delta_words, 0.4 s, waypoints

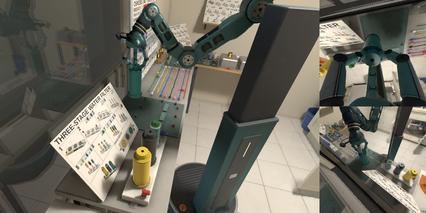R -86 361 865, -1 100 0, 78 1 62, 33, tips 0 -25 151, 20 12 151, -22 13 151. Base. Camera 697, 5 56 82, 100 -9 0

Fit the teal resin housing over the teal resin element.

R right 81 up 18 near 147 ccw 6 close 15t500530483i467479475m534479475 B500500500
